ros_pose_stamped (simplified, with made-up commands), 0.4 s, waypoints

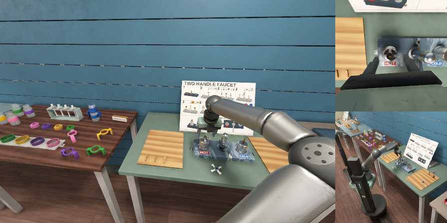R 324 -430 126, 17 -18 -97, -64 -76 3, 71. Base. Camera 4 94 596, 68 -54 -49, -62 -79 0
pose: {position: {x: 0.3237, y: -0.4305, z: 0.1255}, orientation: {x: 0.932, y: -0.339, z: 0.112, w: 0.057}}
gripper: {position: 0.0713}
base: {forward: 0.0000, left: 0.0000, turn_left: 0.000}

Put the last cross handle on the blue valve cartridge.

pose: {position: {x: 0.2705, y: -0.4060, z: 0.1202}, orientation: {x: 0.993, y: -0.092, z: 0.042, w: 0.061}}
gripper: {position: 0.0433}
base: {forward: -0.0001, left: -0.0002, turn_left: 0.000}
